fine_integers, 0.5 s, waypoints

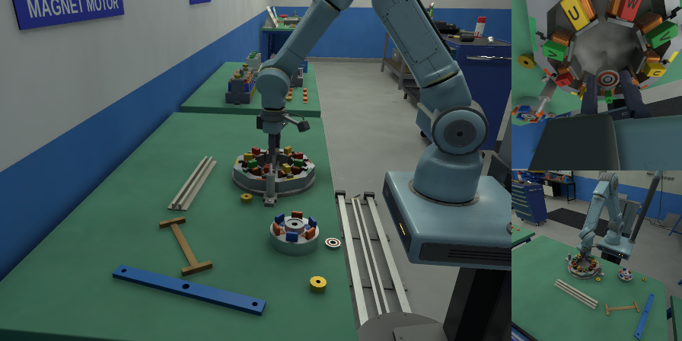R 504 -72 94, 0 0 -100, -27 -96 0, 30. Base. Camera 450 920 498, 9 -90 -43, -99 -10 1
50370,-7160,9418,31112,-4289,-26,2975,0,0,0

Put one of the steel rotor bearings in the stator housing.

50360,-7175,6152,31160,-4282,-57,0,1,-3,0
